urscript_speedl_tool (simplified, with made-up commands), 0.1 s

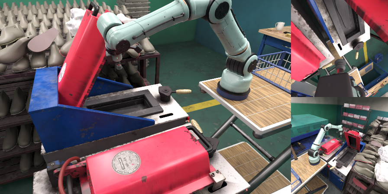R -108 355 747, 5 93 37, -22 -35 91, 40. Camera 1558, 1 56 83, 100 -1 0

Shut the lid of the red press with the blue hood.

speedl(in_tool([0.078, 0.109, -0.182, -0.17, -0.04, 0.00]), a=5)
rq_move(0)
